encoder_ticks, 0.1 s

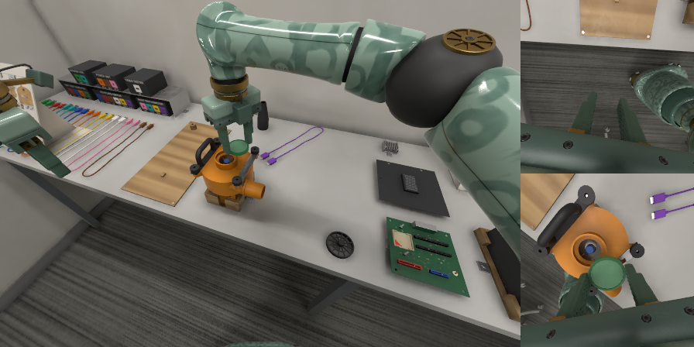R joints 114 -4 -97 61 140 -110 62, 542 53 998, -1 -2 -100, 62 -78 1, 51. L joints 112 75 -86 109 145 -130 53, 440 396 1022, 0 -1 -100, -48 -88 1, 30. Torso joints 259. Base. Head 0 48. Camera 179 0 1292, 67 0 -74, 0 -100 0
3340,2001,949,2741,3641,791,2748,51,3325,2901,1074,3291,3698,573,2654,30,259,0,0,2048,2047,2593

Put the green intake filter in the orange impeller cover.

3331,1914,958,2609,3642,769,2708,48,3326,2899,1073,3291,3699,572,2656,30,259,0,0,2048,2047,2593
